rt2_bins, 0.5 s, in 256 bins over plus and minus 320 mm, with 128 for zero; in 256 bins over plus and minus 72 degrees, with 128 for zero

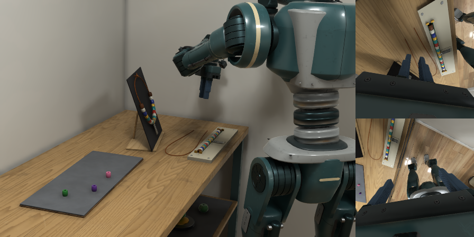R 284 49 361, 0 0 -100, 0 -100 0, 110. L 553 166 154, -11 15 -98, -96 -28 7, 20. Base. Camera -1216 732 601, 93 -24 -28, -24 -97 4

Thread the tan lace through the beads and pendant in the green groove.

0 128 128 128 128 128 128 0 117 130 101 119 119 180 210 128 128 128
